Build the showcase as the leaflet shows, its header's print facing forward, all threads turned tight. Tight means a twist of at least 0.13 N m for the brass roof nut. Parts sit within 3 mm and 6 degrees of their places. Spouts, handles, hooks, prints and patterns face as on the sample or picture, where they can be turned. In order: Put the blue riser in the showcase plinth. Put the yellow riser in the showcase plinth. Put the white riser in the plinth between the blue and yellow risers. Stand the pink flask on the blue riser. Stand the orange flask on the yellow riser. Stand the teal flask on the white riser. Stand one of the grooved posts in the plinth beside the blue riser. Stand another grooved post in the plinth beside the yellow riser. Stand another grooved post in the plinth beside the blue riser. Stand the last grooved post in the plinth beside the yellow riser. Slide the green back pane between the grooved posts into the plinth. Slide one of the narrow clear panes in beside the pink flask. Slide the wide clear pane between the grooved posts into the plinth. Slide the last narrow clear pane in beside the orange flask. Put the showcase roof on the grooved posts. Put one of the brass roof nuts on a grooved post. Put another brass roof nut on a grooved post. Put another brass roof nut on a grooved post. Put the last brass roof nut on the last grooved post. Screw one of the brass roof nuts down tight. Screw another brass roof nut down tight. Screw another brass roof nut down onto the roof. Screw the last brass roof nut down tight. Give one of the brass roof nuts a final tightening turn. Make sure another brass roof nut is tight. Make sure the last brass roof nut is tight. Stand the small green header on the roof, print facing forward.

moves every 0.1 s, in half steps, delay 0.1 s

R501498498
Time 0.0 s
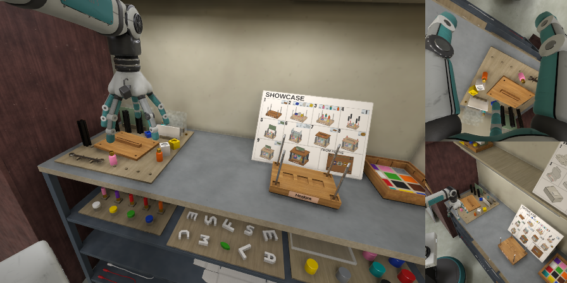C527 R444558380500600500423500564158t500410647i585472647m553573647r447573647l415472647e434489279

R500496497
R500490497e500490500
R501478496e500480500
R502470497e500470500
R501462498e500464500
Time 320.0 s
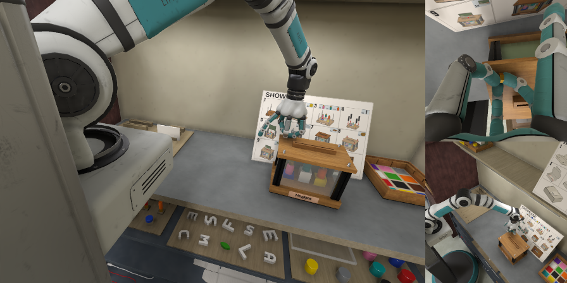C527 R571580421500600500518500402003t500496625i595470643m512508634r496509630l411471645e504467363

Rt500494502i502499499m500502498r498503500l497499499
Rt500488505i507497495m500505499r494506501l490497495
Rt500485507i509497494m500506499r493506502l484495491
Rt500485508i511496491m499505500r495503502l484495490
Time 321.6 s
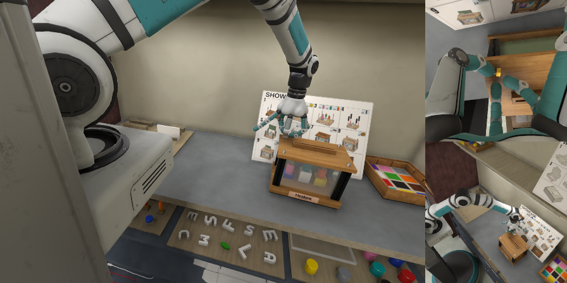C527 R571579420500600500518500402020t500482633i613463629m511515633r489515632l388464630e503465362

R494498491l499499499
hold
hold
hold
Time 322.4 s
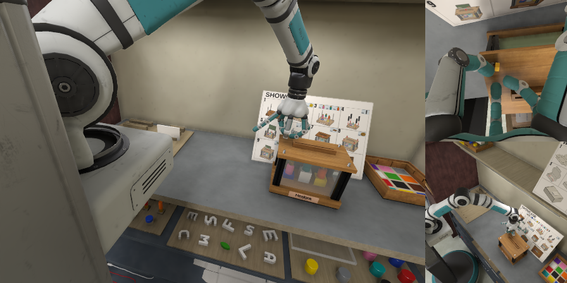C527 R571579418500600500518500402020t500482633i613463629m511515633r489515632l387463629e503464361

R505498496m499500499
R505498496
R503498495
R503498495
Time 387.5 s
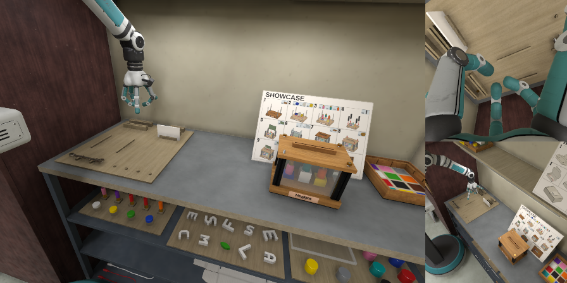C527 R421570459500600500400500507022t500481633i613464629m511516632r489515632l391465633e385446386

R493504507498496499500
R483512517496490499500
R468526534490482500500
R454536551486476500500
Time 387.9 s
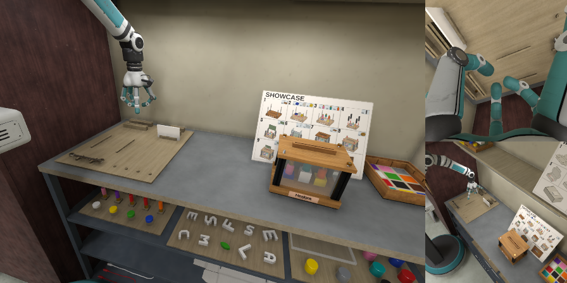C527 R419572461500600498400501504022t500481633i613464629m511516632r489515632l391465633e385447388

R439546565481470499500
R430550573480464500500
R426554575479462502500
R429552575479464505500
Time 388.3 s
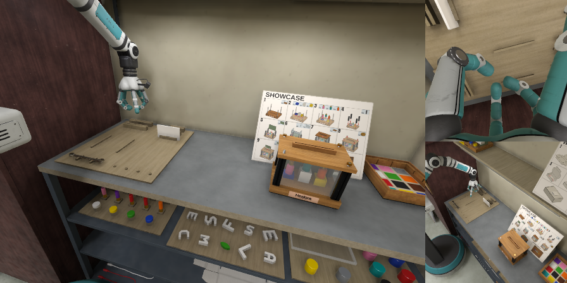C527 R407581474503599485402500481022t500481633i613464629m511516632r489515632l391465633e381461403

R435548567481468506500
R447542553485474504500
R467534533490484503500
R485524514498492503500
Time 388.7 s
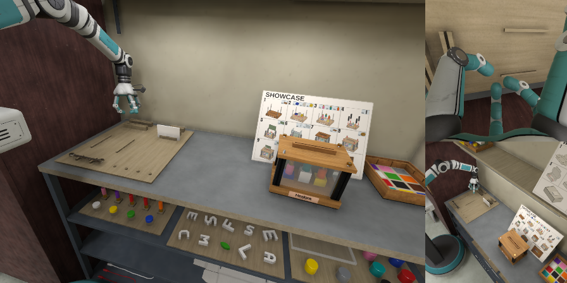C527 R392592489505595471409492459022t500481633i613464629m511516632r489515632l391465633e374484418

R498512503
hold
R502498497500500500500
hold
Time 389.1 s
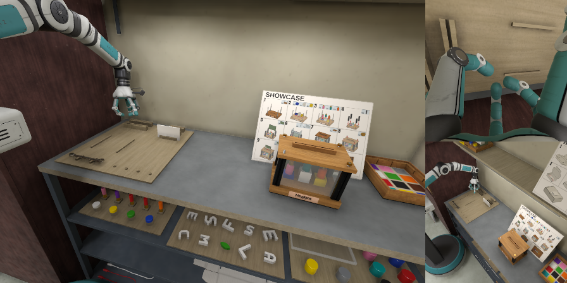C527 R390596491505595469411490456022t500481633i613464629m511516632r489515632l391465633e373490420

hold
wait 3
R504498498
hold
hold
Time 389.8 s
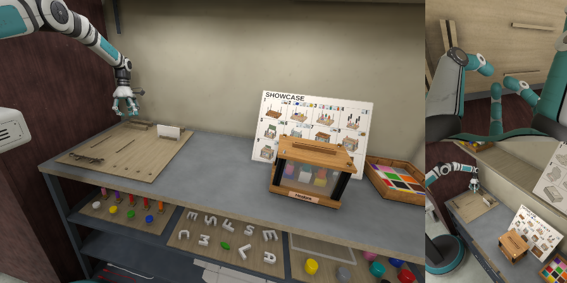C527 R391596491505595469411490456022t500481633i613464629m511516632r489515632l391465633e374490420

hold
R500512497
R500528497
R500548500
R502556501
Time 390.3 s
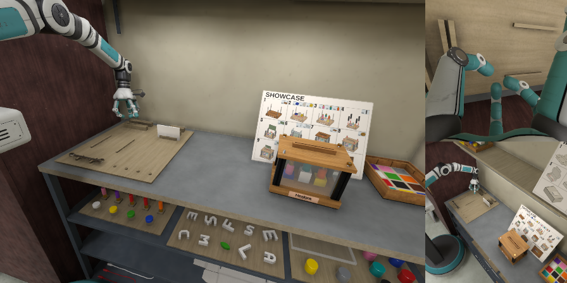C527 R390599491505595469411490456022t500481633i613464629m511516632r489515632l391465633e374492420

R501546498
R501528498
R501518496
R501514496
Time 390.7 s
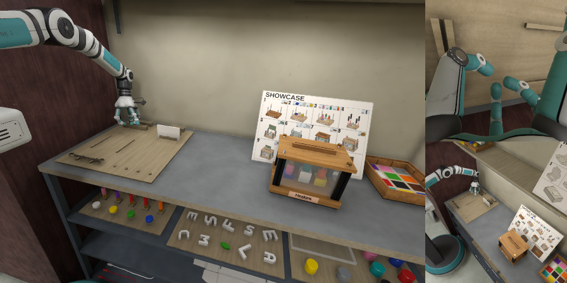C527 R390608491505595469411490456022t500481633i613464629m511516632r489515632l391465633e374500422

R502508497l494498495
hold
R497504498
R493502500l497498497
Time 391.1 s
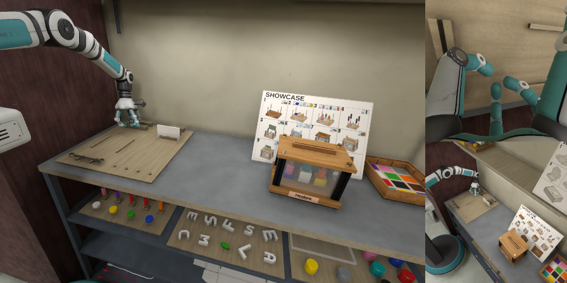C527 R391611491505595470411491455022t500481633i613464629m511516632r489515632l389464631e374500422

R486500502
R478500504
R471502506l496499496
R467502506
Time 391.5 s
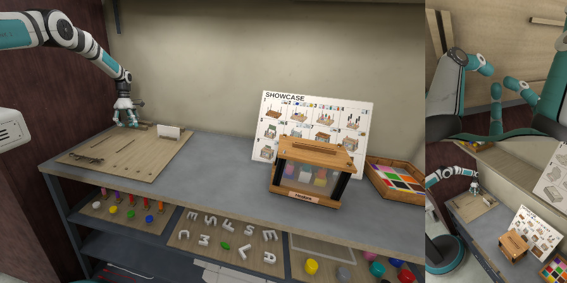C527 R388611492505595470411491456022t500481633i613464629m511516632r489515632l390464632e373501422

R464502499
R465502490l495499495
R472500477l495499495
R477500466l494499494
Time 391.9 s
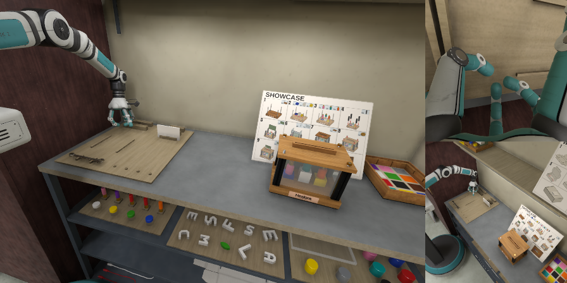C527 R381611493505595471411491456022t500481633i613464629m511516632r489515632l388463630e369500423

R485498462l496500496
R491498461l496500496
R496498460
R502498460
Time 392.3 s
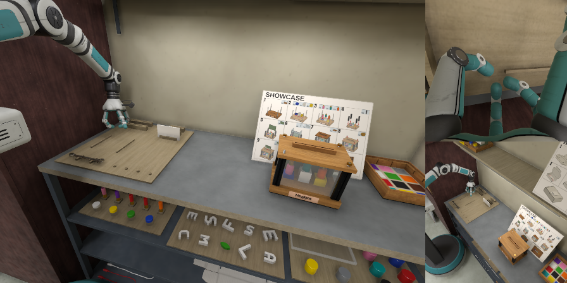C527 R377611486505595470411491456022t500481633i613464629m511516632r489515632l384462626e367492421

R504498461l499500498
R504498461l500500499
R504498461l501500500
R504498461
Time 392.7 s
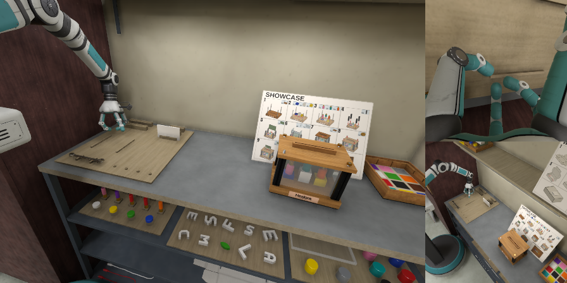C527 R377611478505595470411491456022t500481633i613464629m511516632r489515632l384463626e367485419

R508498461l500500499
R512498462l500500499
R517500463l500500499
R518500464l500499498
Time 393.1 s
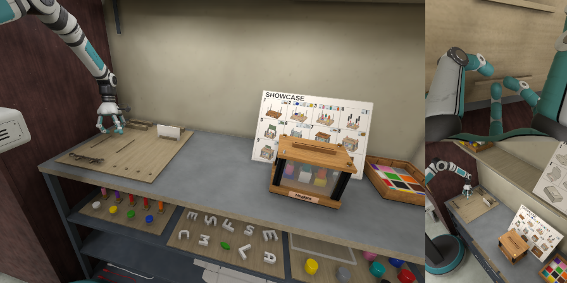C527 R378611471505595470411491456022t500481633i613464629m511516632r489515632l386463628e368479416

R520500465l499499498
R519500467l498499496
R517500470l497499495
R513500475l496498494
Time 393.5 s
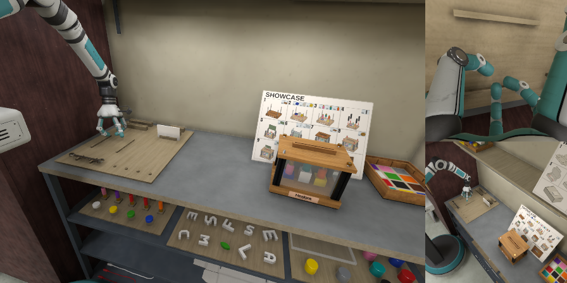C527 R382611463505595470411491456022t500481633i613464629m511516632r489515632l387463628e371475414

R510500483l497499495
R507498487l496498494
R505498493l496498494
Rl495498493
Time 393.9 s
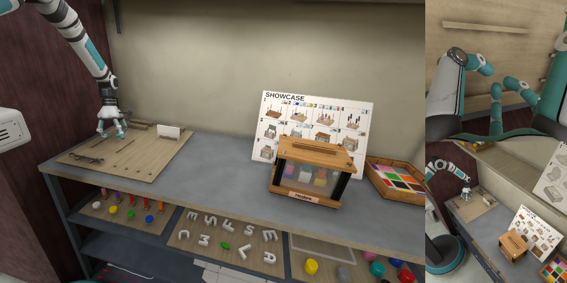C527 R384611459505595470411491455022t500481633i613464629m511516632r489515632l385463627e372473413

Rl495499493
R501498498500500500500l495499492
Rl495499493
R501496498l498499497
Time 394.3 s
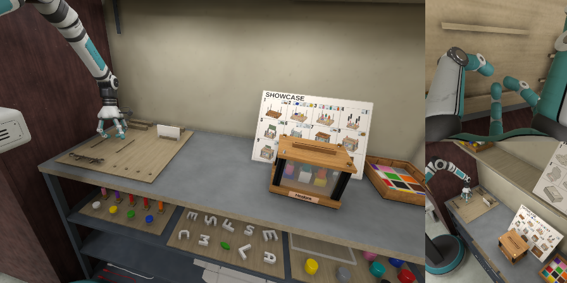C527 R385611459505595470411491456022t500481633i613464629m511516632r489515632l383462624e372473413

R501484498l502500502
R500470503501506498500l503501503
R499468519507530493500l502501502
R494474535515556486500
